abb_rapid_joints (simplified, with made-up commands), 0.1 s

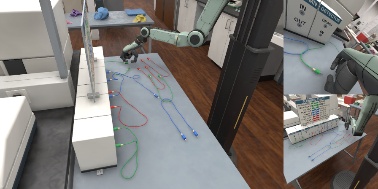R joints 42 11 80 12 -56 -20, 542 -340 38, 0 0 -100, 90 -43 0, 9, tips 22 37 129, 24 76 130, 8 53 89, -13 48 79. Torso joints 822. Base. Camera 685 953 680, -15 -80 -58, -98 18 0
MoveAbsJ [41.7,11.4,80.2,11.8,-56.5,-19.9], v10, fine, tool0;
g_MoveTo 8.9;
Set_thumb [22.0,36.6,128.7];
Set_index [23.6,76.3,130.3];
Set_middle [8.3,52.9,89.4];
Set_ring [-13.4,48.2,79.4];
Set_torso [822.3];
Set_base [0.0,0.0,0.0];

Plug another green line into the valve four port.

MoveAbsJ [41.1,11.3,80.2,12.1,-56.4,-20.5], v30, fine, tool0;
g_MoveTo 9.0;
Set_thumb [22.0,37.0,128.7];
Set_index [23.6,76.4,130.3];
Set_middle [8.3,52.6,89.0];
Set_ring [-13.4,48.9,79.1];
